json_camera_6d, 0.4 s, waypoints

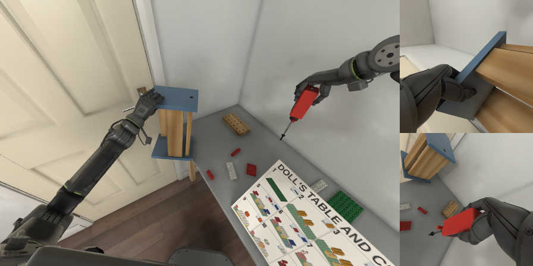R 355 -110 478, 10 61 79, -54 -63 55, 37, tips 9 19 104, 27 65 108, 9 72 108, -12 59 104, -23 56 92. L -167 -129 592, 23 -47 85, -50 70 52, 11, tips 22 -34 104, 19 -61 108, 3 -54 108, -10 -48 103, -24 -76 91. Base. Camera 1440, 0 -68 -73
{"right": {"position": [0.355, -0.110, 0.478], "rotation": [-0.833, 0.485, -0.266, -0.544, -0.631, 0.553], "gripper": 0.037, "thumb": [0.009, 0.019, 0.104], "index": [0.027, 0.065, 0.108], "middle": [0.009, 0.072, 0.108], "ring": [-0.012, 0.059, 0.104], "little": [-0.023, 0.056, 0.092]}, "left": {"position": [-0.167, -0.129, 0.592], "rotation": [0.835, 0.545, 0.072, -0.499, 0.696, 0.516], "gripper": 0.011, "thumb": [0.022, -0.034, 0.104], "index": [0.019, -0.061, 0.108], "middle": [0.003, -0.054, 0.108], "ring": [-0.010, -0.048, 0.103], "little": [-0.024, -0.076, 0.091]}, "base": [0.000, 0.000, 0.000]}

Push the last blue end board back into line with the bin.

{"right": {"position": [0.355, -0.110, 0.476], "rotation": [-0.833, 0.485, -0.266, -0.544, -0.633, 0.551], "gripper": 0.022, "thumb": [0.014, 0.051, 0.092], "index": [0.025, 0.054, 0.107], "middle": [0.006, 0.049, 0.102], "ring": [-0.012, 0.056, 0.104], "little": [-0.023, 0.056, 0.092]}, "left": {"position": [-0.126, -0.168, 0.598], "rotation": [0.768, 0.636, 0.076, -0.605, 0.681, 0.413], "gripper": 0.000, "thumb": [0.021, -0.064, 0.087], "index": [0.018, -0.051, 0.106], "middle": [0.003, -0.047, 0.105], "ring": [-0.010, -0.044, 0.101], "little": [-0.025, -0.078, 0.090]}, "base": [0.000, 0.000, 0.000]}
